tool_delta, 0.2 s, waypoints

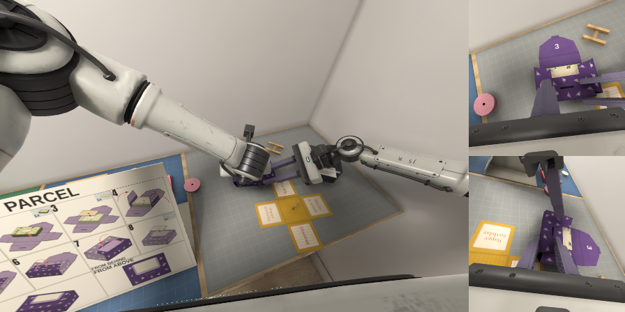R 114 466 320, -80 60 6, -7 -21 98, 34. L 22 450 335, -4 84 54, 100 -1 7, 0. Base. Camera 1365, 0 74 67, 100 0 0

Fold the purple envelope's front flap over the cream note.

R499500501500500500499 L486500507500504500500 B500500500
